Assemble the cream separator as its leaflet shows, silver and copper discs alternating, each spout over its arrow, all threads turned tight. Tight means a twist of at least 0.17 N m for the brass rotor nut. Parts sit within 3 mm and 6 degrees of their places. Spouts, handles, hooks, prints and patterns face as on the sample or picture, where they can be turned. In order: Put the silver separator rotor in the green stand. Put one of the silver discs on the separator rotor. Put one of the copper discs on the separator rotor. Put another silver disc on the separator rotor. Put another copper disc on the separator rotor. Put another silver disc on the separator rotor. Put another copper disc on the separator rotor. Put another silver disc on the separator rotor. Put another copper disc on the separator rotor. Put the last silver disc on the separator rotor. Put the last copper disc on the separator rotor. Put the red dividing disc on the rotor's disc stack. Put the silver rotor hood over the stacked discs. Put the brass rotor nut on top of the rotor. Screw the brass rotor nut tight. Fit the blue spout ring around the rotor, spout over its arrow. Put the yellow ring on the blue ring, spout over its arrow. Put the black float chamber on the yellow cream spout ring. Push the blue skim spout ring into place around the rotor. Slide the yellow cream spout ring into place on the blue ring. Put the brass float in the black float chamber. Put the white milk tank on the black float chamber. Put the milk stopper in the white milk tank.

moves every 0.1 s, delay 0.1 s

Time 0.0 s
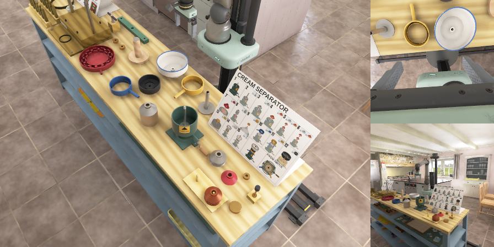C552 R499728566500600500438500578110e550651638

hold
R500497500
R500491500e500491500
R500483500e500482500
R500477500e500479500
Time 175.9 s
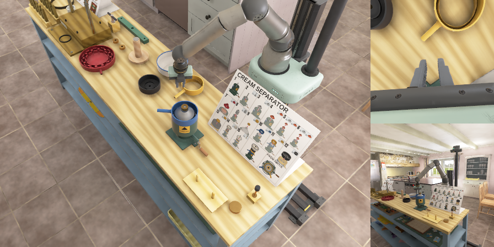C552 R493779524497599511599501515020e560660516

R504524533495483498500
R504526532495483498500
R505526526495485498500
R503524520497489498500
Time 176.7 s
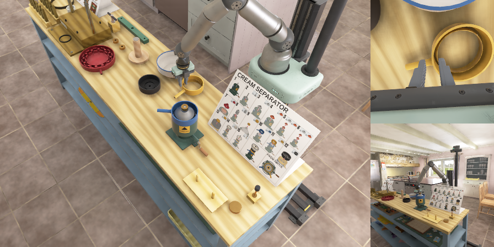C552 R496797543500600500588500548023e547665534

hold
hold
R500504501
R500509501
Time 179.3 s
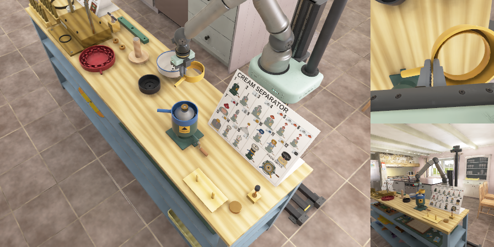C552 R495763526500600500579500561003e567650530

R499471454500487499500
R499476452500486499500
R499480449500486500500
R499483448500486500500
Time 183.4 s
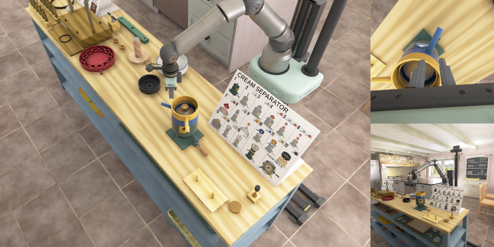C552 R481753486500600500492500600024e557661522

R481523543500486500500
R482524542500487500500
R482525542500487500500
R482525542500487501500
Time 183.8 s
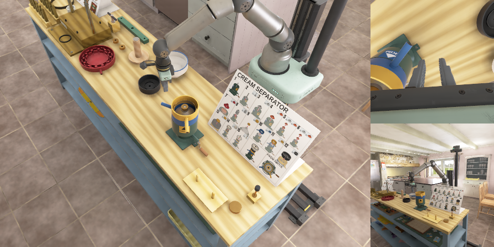C552 R473763505500600500471501596024e548664530

R482527541500487501500
R482528540500487500500
R482530539500488500500
R484533537500489500500
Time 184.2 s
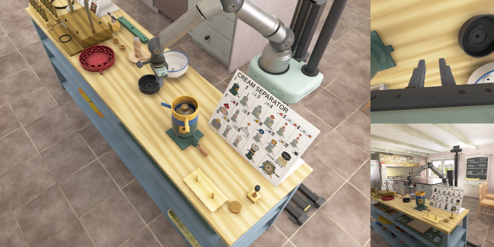C552 R465774522500600499454500589024e542670537

R485535535500489500500
R488534529500491500500
R491532520500494501500
R495525511501497501500
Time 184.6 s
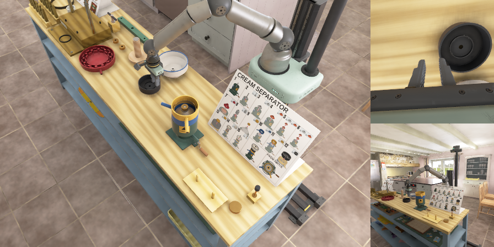C552 R459789537501600499440501580024e533680545

R498516504
R500508501500500500500
hold
hold
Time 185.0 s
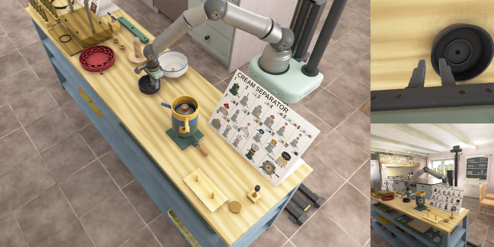C552 R458797540500600500438500578024e530685547

hold
R500505500
R500511500
R500514500
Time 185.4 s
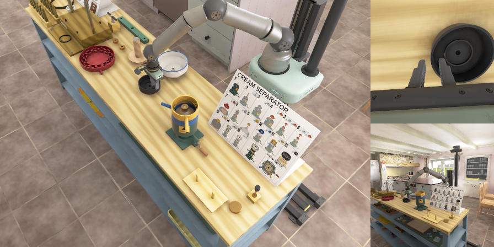C552 R458799540500600500438500578024e530686546

R500513500500499500500
R500511500
R500508500
hold
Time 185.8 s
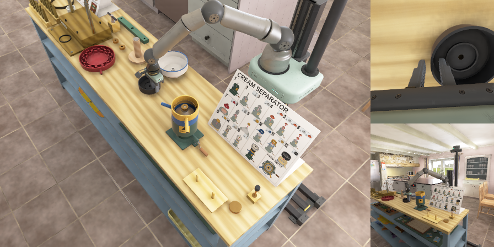C552 R458805540500600500437500578024e528690546

hold
R500500500500500501476
hold
hold
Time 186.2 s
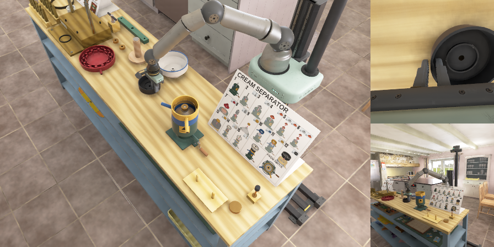C552 R458805540499600500437500578004e528689546

hold
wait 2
R500491500
R501480498
R504467494
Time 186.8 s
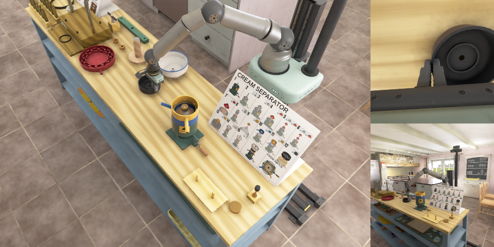C552 R458802540500600500437500578004e529687546

R506457489
R510454483
R514457477
R517460472
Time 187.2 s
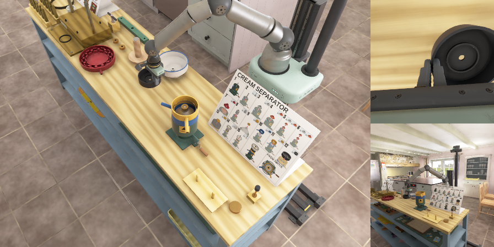C552 R461784534499600500437500578004e538673543

R519463469
R520466467
R521469465
R522471464
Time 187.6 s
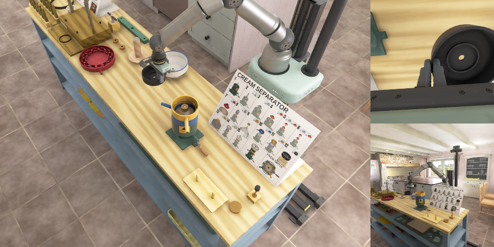C552 R470768519499600500437500578004e548663537

R523473463
R523474462
R523476461
R523477460
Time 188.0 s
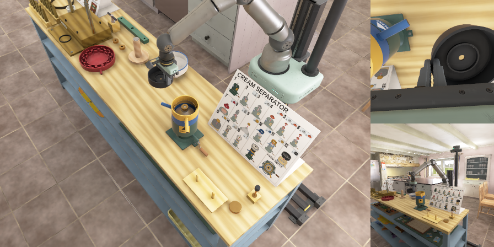C552 R480756503499600500437500578004e557656531

R524478460
R524479460
R524479460
R525482459
